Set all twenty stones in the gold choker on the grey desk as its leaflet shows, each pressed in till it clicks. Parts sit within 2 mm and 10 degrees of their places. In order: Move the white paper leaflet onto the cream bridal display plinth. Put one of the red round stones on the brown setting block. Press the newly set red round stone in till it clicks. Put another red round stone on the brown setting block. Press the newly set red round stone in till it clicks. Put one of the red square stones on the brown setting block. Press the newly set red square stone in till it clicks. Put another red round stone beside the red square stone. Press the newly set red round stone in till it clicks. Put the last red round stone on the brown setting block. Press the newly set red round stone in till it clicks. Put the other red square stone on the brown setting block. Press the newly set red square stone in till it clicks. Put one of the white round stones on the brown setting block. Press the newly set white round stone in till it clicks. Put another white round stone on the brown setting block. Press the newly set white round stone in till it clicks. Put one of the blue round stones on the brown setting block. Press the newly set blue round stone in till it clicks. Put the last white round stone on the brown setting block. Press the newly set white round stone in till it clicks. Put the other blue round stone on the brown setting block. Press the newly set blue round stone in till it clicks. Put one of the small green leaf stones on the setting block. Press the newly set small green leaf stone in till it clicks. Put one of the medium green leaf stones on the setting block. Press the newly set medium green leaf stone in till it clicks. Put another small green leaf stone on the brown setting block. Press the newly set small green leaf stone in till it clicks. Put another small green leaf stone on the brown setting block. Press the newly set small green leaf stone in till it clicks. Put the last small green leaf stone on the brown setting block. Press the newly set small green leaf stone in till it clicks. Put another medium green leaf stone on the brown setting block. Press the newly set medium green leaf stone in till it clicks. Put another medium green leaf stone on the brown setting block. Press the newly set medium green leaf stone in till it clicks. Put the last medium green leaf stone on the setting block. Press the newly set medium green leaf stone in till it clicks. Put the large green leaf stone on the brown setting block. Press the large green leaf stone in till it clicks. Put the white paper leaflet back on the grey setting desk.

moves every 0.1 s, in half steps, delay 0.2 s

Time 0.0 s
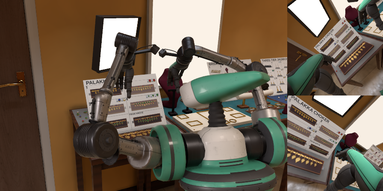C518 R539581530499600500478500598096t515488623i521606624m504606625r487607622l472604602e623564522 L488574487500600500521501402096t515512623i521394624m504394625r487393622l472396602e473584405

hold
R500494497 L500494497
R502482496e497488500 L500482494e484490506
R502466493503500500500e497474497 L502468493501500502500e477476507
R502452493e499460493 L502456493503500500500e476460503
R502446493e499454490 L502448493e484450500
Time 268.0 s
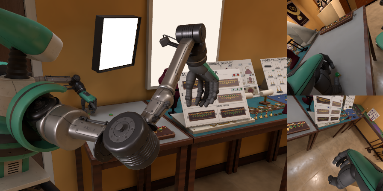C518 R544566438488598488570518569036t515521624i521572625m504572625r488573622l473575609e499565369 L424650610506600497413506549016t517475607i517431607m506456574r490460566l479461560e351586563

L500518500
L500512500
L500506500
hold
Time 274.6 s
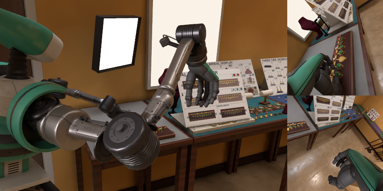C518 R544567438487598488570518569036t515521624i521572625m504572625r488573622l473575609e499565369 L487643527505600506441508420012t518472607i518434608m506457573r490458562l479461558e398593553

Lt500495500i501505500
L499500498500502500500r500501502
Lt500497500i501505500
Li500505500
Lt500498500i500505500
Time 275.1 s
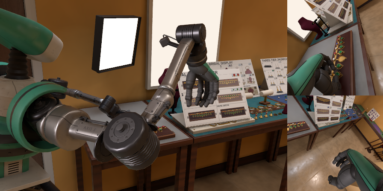C518 R544567438487598488570518569036t515521624i521572625m504572625r488573622l473575609e499565369 L487643527505600506440508420005t518468607i519439608m506457574r490460566l479461559e398593553

Lt500498500i500505500
L500500500t500497500i501505500
L500502500t500497500i501505500
L500508500t500497500
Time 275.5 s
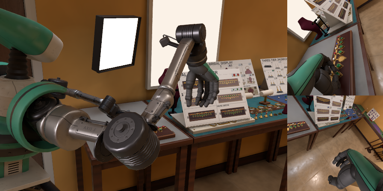C518 R544567438487598488570518569036t515521624i521572625m504572625r488573622l473575609e499565369 L487643527505600506440508420000t518465607i519444608m506457574r490460566l479461559e398593553

L498514501t500497500
L497518500t500497500
L497524500498500501500t500497500
L498526501t500497501e497504500
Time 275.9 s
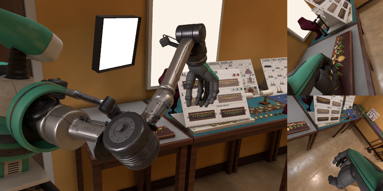C518 R544566438488598488570518569036t515521624i521572625m504572625r488573622l473575609e499565369 L487644527505600506440508420000t518461606i520449607m506457574r490460566l479461559e398593553

L498528501e500504500
hold
hold
L498514504
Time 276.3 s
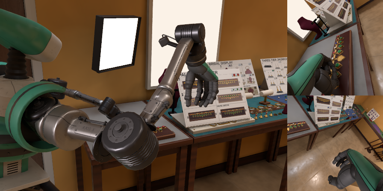C518 R544566437488598488570517569036t515521624i521572625m504572625r488573622l473575609e499565369 L487644527506600506440508420000t517459605i520448607m506456574r490460566l479461559e398593553

L498502504
L498502504t501498501
L498502501500500500500t501495497i500505497m500500499r500500499l500500499
Lt502488492i502512492m500500497r500500497l500500497
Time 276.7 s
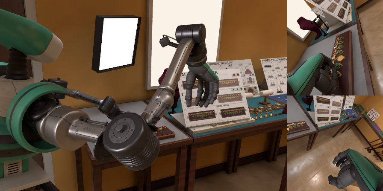C518 R544567438487598488570518569036t515521624i521572625m504572625r488573622l473575609e499565370 L487644527505600505440507421000t517459606i520448608m506456574r490460566l479461559e398593553

Lt503483488i504516488l501500497
Lm500500498
L500494503t502491494i502507494l501500500
L498488504t500505500i499492499m500500502r500500502l500500502
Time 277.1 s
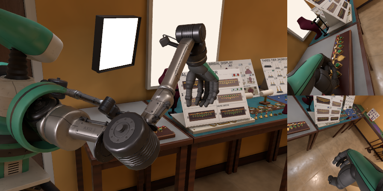C518 R544566438488598488570518569036t515521624i521572625m504572625r488573622l473575609e499565370 L487644527505600505440507421000t518459606i519449607m507456571r490460563l479461557e398593553

L495482516500496500500t499517501i498484501l500500503
L490484533500492500500t499518502i498483501l500500502
L479490564500486500500t499514502i498486502m500500502r500500502l500500501
L470498592500482500500t500506500e452488527
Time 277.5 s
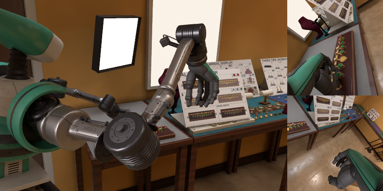C518 R544567438487598488570518569036t515521624i521572625m504572625r488573622l473575609e499565370 L486642529505600506441507419006t517468606i518438607m507456573r490460565l479461559e397592554

L462500614500476500500e442486530
L459502623500474500500e442488527
L457514627500474500500e444496523
L458522629500472500500e450500517
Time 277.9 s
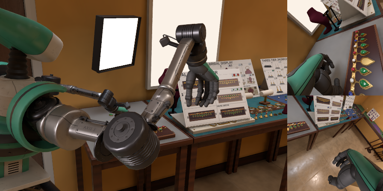C518 R544566438487598488570518569036t515521624i521572625m504572625r488573622l473575609e499565369 L479641549504600506453507412020t517477607i517428608m507456574r490460566l479461559e388590558

L458526629500472500500e456502512
L458524629500472500500e463500508
L457518627503474500500e471498508
L459512626502474499500e477496506
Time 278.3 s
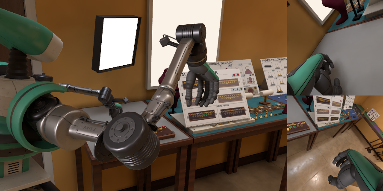C518 R544566438487598488570518569036t515521624i521572625m504572625r488573622l473575609e499565369 L470646575502600506471507404020t517477606i517428608m507456574r490460566l479461559e377590562

L461508619500474500500e485496504
L464506607500476500500e496498501
L473506579503482500500
L484504551502490499500
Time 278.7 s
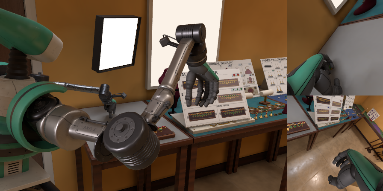C518 R544567438488598488570518569036t515521624i521572625m504572625r488573622l473575609e499565369 L460649603501600506491506401020t517478606i517428608m507456574r490460566l479461559e372589563

L493504521
hold
hold
L500498500
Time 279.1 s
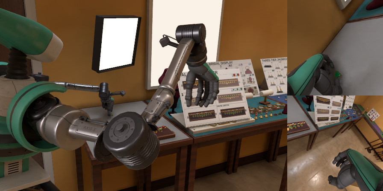C518 R544567438487598488570518569036t515521624i521572625m504572625r488573622l473575609e499565369 L457650609501600507496507400020t517478606i517428608m507456574r490460566l479461559e372589562

L500500500
L500506500501498502500
L500514500
L500516500
L500514497
